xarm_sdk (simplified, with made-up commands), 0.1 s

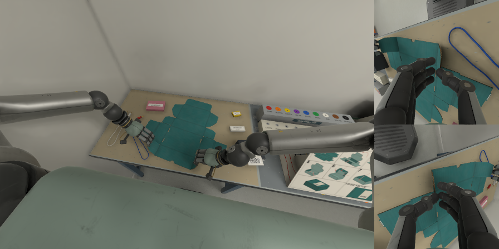R 330 -12 78, 10 51 -85, 16 84 52, 0, tips 0 -4 140, 23 11 146, 0 11 146, -23 11 146. L 387 284 75, -9 -53 -84, 16 83 -54, 1, tips 0 8 143, 23 -11 147, 0 -11 147, -23 -11 147. Base. Head 11 56. Camera 121 14 702, 55 11 -83, 19 -98 0
right.set_servo_cartesian([330.2, -12.1, 78.1, 148.4, -0.1, 169.2])
right.set_gripper_position(0)
right.move_thumb(0.0, -4.0, 140.4)
right.move_index(23.0, 10.6, 146.4)
right.move_middle(0.0, 10.8, 146.4)
right.move_ring(-23.0, 10.6, 146.4)
left.set_servo_cartesian([387.5, 284.1, 75.1, -147.6, 0.8, 169.3])
left.set_gripper_position(6)
left.move_thumb(0.0, 7.8, 142.5)
left.move_index(23.0, -11.5, 146.5)
left.move_middle(0.0, -10.8, 146.6)
left.move_ring(-23.0, -10.7, 146.6)
base.move(0.0, 0.0, 0.0)
head.move(11.1, 56.0)

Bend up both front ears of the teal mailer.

right.set_servo_cartesian([332.4, -7.7, 73.6, 147.6, -0.2, 169.1])
right.move_thumb(0.0, -3.0, 141.4)
right.move_index(23.0, 10.3, 146.5)
right.move_middle(0.0, 10.3, 146.5)
right.move_ring(-23.0, 10.3, 146.5)
left.set_servo_cartesian([386.1, 280.5, 71.5, -146.6, 0.5, 169.1])
left.set_gripper_position(0)
left.move_thumb(0.0, 3.7, 141.7)
left.move_index(23.0, -11.0, 146.8)
left.move_middle(0.0, -11.1, 146.8)
left.move_ring(-23.0, -11.0, 146.8)
base.move(0.1, 0.2, 0.0)
